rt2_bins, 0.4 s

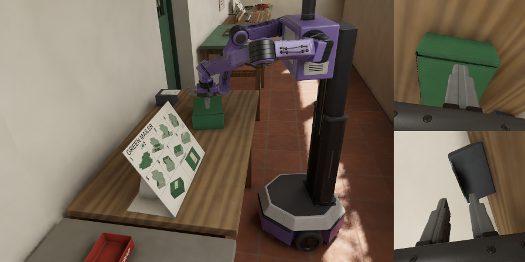R 659 -281 83, 97 -20 -9, -5 21 -98, 30. L 547 101 149, 2 -25 -97, 100 0 2, 0. Base. Camera 515 1518 781, 6 -88 -48, -100 -2 -8

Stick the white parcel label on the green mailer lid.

0 141 125 125 104 130 130 173 128 128 128 128 128 128 255 128 128 128
